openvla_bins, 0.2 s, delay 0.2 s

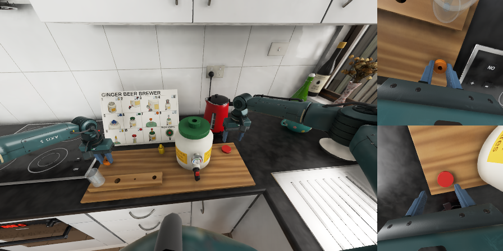R 221 68 641, 0 79 61, -99 6 -8, 69. L -389 166 595, 0 80 60, -99 6 -8, 29. Base. Camera 533, 0 -79 -61

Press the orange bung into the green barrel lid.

128 128 128 128 128 128 159 145 107 114 128 128 128 35 128 128 128
